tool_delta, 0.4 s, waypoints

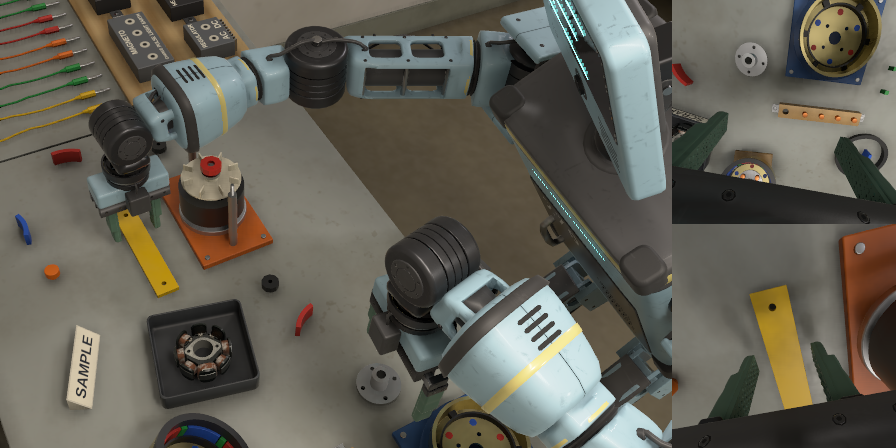R -233 996 808, -1 100 1, 86 0 52, 54. L 147 811 467, -1 100 0, 41 1 -91, 110. Base. Camera 1029, 7 76 64, 100 -9 0

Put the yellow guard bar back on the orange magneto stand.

R500500519500500499466 L500500500
